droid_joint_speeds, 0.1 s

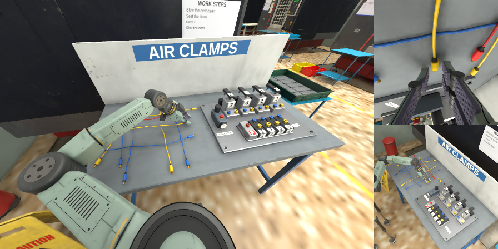R joints -67 89 83 112 77 59 -138, 755 -43 31, 31 -54 -78, 95 17 26, 24. Torso joints 612. Base. Head -4 44. Camera 238 -6 495, 72 -5 -69, -7 -100 0

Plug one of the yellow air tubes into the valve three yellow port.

[0.00, 0.00, 0.00, 0.00, 0.00, 0.00, 0.00, 0.80, 0.000, 0.000, 0.000, 0.00, 0.00, 0.00]
